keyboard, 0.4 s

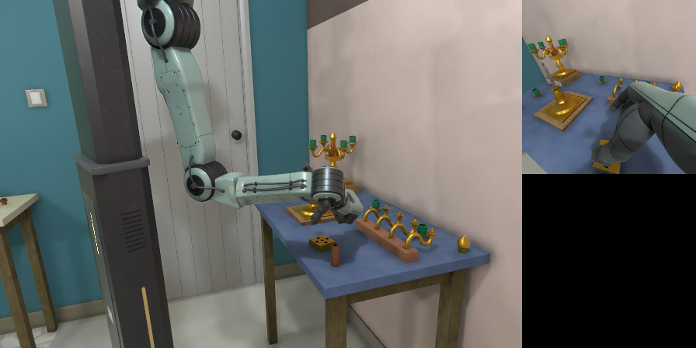R 186 379 929, -27 76 60, 91 0 41, 57, tips 19 4 149, 19 109 150, 8 52 89, -13 48 79. Base. Camera 470, -1 25 97, 100 5 0

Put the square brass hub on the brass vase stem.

> a7 f21 s45 k2 q1 l1 x1
